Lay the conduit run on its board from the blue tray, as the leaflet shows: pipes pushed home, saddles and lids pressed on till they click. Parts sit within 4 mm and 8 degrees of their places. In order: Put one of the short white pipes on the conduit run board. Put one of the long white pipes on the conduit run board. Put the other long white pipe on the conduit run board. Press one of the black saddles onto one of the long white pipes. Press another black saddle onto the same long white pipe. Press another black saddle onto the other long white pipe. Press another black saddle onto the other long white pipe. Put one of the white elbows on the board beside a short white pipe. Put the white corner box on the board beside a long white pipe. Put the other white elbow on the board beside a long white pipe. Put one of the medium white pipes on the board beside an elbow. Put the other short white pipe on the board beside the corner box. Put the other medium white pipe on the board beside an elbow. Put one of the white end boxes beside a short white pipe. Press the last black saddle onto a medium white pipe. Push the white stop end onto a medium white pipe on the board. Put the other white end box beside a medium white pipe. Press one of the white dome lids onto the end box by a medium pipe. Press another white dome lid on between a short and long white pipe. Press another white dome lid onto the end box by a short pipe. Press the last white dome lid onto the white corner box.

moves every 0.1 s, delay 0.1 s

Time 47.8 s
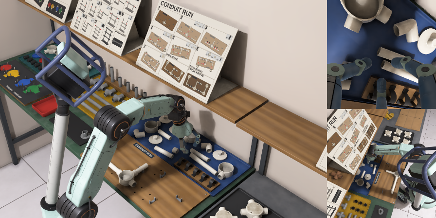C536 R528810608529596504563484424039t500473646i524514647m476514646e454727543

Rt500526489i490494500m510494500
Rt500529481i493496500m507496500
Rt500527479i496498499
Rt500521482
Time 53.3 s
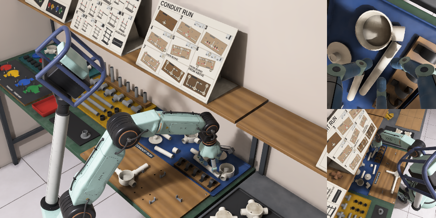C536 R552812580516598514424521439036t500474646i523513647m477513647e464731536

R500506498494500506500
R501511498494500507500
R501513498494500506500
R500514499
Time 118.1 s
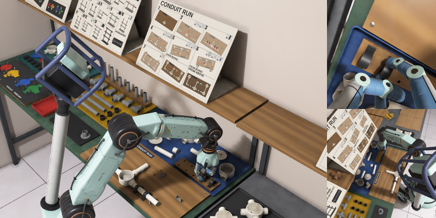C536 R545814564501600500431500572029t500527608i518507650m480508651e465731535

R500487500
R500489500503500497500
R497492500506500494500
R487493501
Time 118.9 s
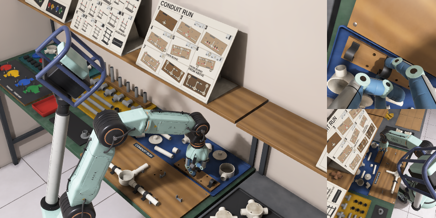C536 R533807567505600504431501572029t500527608i517506650m480509651e453724531

R448498512497500504500
R447498511
R447498511
R447499511
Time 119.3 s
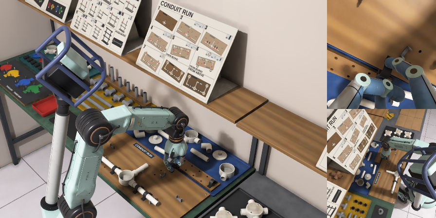C536 R510806572502600500431501572029t500527608i517506650m480509651e441719527

R447499511
R446499511
R447498512
R447498512
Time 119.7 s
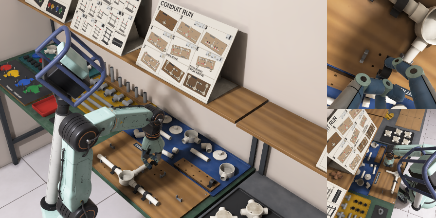C536 R487806576502600500431501572029t500527608i517506650m480509651e430717517

R448499511
R447499511
R447499512
R448499512
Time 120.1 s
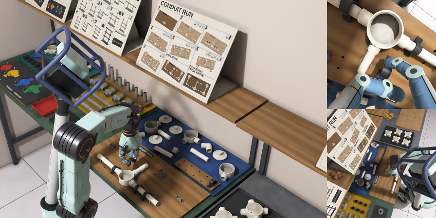C536 R464805581502600500431501572029t500527608i517506650m480509651e428717506

R450500511
R458504509
R468507507
R481510505
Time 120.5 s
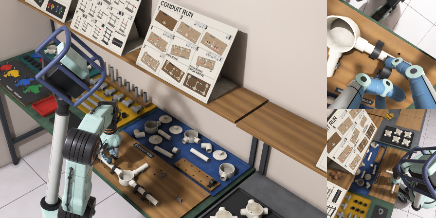C536 R444806585502600501431501572029t500527608i517506650m480509651e434719501

R490511503
R496508501
hold
hold
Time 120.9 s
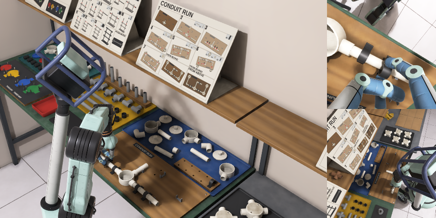C536 R440810586501600501431500572029t500527608i517506650m480508651e436719503

hold
R500500500499501500500
R500500501499502500500
R500501503499502500500
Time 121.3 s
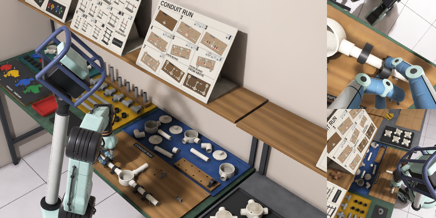C536 R440810586501600500432500573029t500527608i517506650m480508651e436719504

R499501504499503500500
R499501503499503500500
R500503502499502500500
R500504501
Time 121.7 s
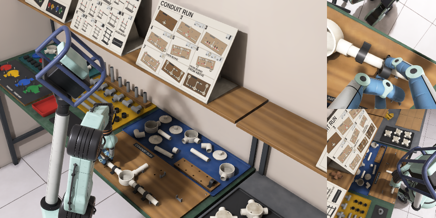C536 R440810588501600499435501576029t500527608i517506650m480508651e436718506

R500505501500501500500
R500505500
R500505500
R500504500
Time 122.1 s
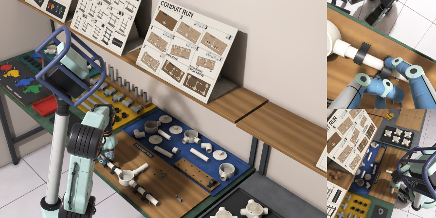C536 R440812588501600498436502577029t500527608i517506650m480508651e436718507

R500504500
R500503500
R499502500
hold
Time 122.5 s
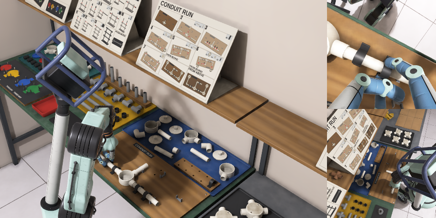C536 R440814588501600498436502577028t500527608i517505650m480508651e436718508

hold
R500500499
hold
R500502500
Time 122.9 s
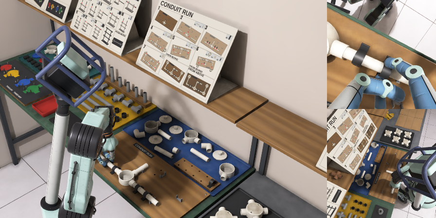C536 R440814588501600499436502577029t500527608i517505650m479508652e436718508

R500504500
R499506500
R499506500
R500507499
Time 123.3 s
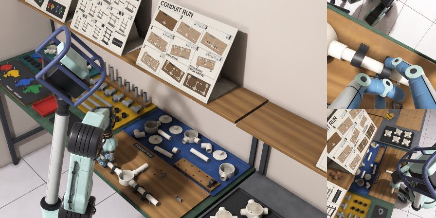C536 R440815588501600499436501577028t500527608i517505650m479508651e436718509

R500509499
R500511499
R500512498
R500500500500500500500
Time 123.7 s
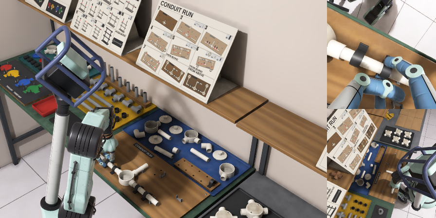C536 R440816589501600500436500577028t500527608i518504650m481507650e436718509

R500500499498500500500
hold
hold
hold
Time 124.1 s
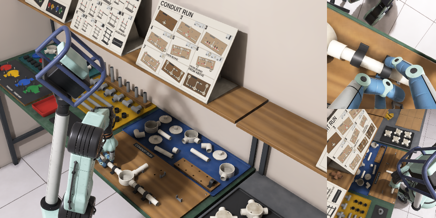C536 R440815588501600499436501577028t500527608i518505650m481508651e436718509

hold
R499501499i503503500m496503500
Ri510506500m490506501
R500501499i509505499m489507500
Ri511506500m487508501
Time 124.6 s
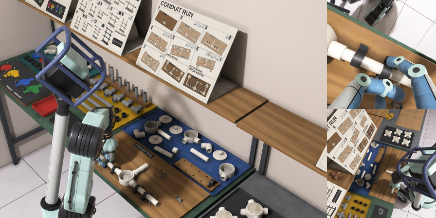C536 R440815588501600499436502577034t500527608i523508650m477509651e436718509

R500501500i504502501m488508501
Ri500500501m491505502
Rm499502502
Ri498501498m506498498
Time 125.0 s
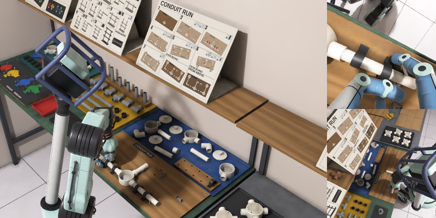C536 R440816588501600499436502577048t500527608i528511650m465517652e436718509

Ri499503497m506499497
Ri499504497m503500497
Rm503500497
Ri500502499m502500497
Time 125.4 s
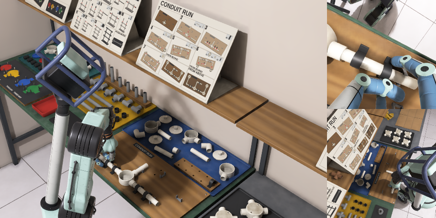C536 R440816588501600499436502577043t500527608i526513647m472515649e436718509

R500498500t500487518i494498500m509496498
R501491500t500451537i499500500m501500499
R503483501500501500500t500449535
R512480503500505499500t500461519
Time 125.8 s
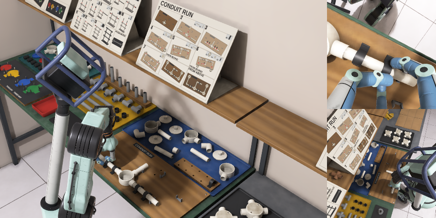C536 R440813588501600499436502577020t500499636i523513647m477514647e436718508

R522483507501509498500t500483505
R534490510503513497500t500493501
R543496512504517497500t500497500
R549500514505519497500
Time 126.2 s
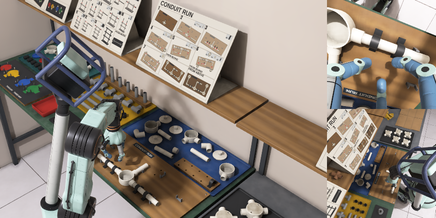C536 R449807591503600501446501584041t500472646i524514647m475515647e435718508

R552502515505520496500
R553502514506521496500
R552502514506521496500
R553502514506520496500
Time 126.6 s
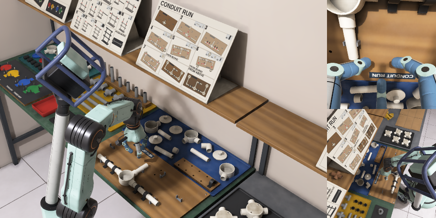C536 R474807598508599507477495597042t500471646i525514647m474515647e434717516

R553502515507520497500
R553502515508520497500
R552502515507520497500
R553502515507521498500
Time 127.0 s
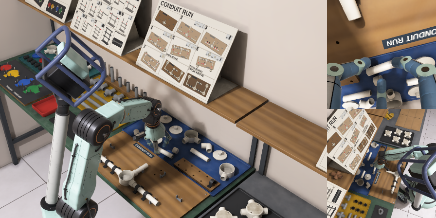C536 R497808604514598514506485599042t500471646i525514647m474515647e439719526

R552502515508520498500
R552502514509520498500
R553502515509520498500
R553503515509520499500
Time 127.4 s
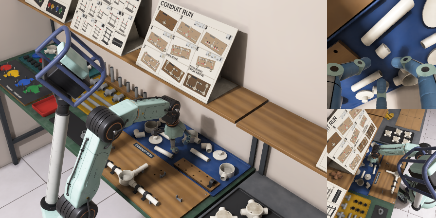C536 R520809611520596520535474590042t500471646i525514647m474515647e448723536

R552503515509519500500
R551503514509518500500
R546503513509517499500
R536502511508514499500
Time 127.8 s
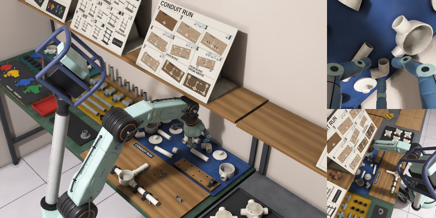C536 R543810617526593525558464573042t500471646i525514647m474515647e460731545

R524501507505509500500
R512501503
R504501502501501499500
hold
